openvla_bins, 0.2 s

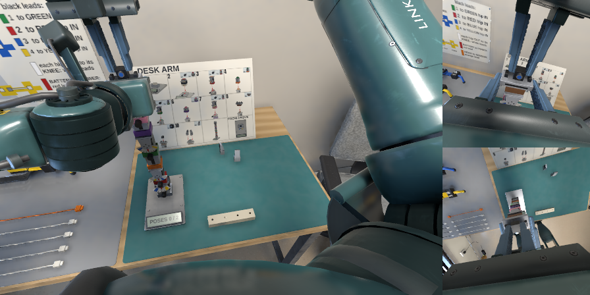R -177 -146 353, 2 70 72, 98 -15 12, 17. L -175 -115 378, -18 -48 86, 98 -16 12, 57. Base. Head -30 45. Camera 560, 0 -71 -71

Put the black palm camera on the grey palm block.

128 132 132 128 128 128 0 128 128 128 128 128 128 109 128 128 128 128 128
